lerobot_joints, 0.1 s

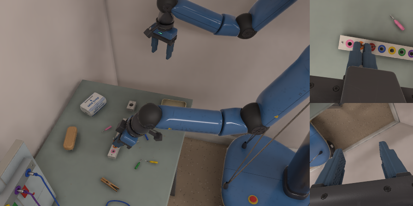R joints -15 32 84 1 -111 125, 606 -72 138, 8 4 -100, 94 -33 6, 60. L joints 15 19 81 9 -68 -16, 661 339 49, 56 0 -83, 0 -100 0, 6. Torso joints 681. Camera 357 895 955, 19 -63 -75, -97 -26 -2
{"right_j1.pos": -14.9, "right_j2.pos": 31.8, "right_j3.pos": 84.0, "right_j4.pos": 1.1, "right_j5.pos": -110.6, "right_j6.pos": 124.8, "right_grip.pos": 64, "left_j1.pos": 15.3, "left_j2.pos": 19.1, "left_j3.pos": 81.2, "left_j4.pos": 9.4, "left_j5.pos": -67.7, "left_j6.pos": -16.4, "left_grip.pos": 6, "t1.pos": 680.9}

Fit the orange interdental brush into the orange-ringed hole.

{"right_j1.pos": -14.9, "right_j2.pos": 31.8, "right_j3.pos": 84.0, "right_j4.pos": 1.1, "right_j5.pos": -110.6, "right_j6.pos": 124.8, "right_grip.pos": 64, "left_j1.pos": 15.3, "left_j2.pos": 19.1, "left_j3.pos": 80.0, "left_j4.pos": 9.5, "left_j5.pos": -66.6, "left_j6.pos": -16.7, "left_grip.pos": 7, "t1.pos": 680.9}
